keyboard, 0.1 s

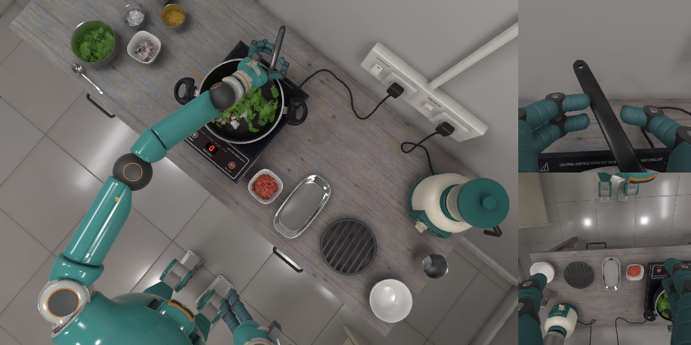R 1 713 -227, 0 100 0, -77 0 63, 126, tips 0 -75 146, 12 74 147, -12 74 147. L 55 1059 432, 65 38 66, 72 -1 -70, 29, tips 0 24 130, 12 -22 131, -12 -22 131. Camera 1213, 0 100 8, 100 0 0

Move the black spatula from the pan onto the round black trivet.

L> x6 thumb 0 -2 0 index 0 2 0 middle 0 2 0
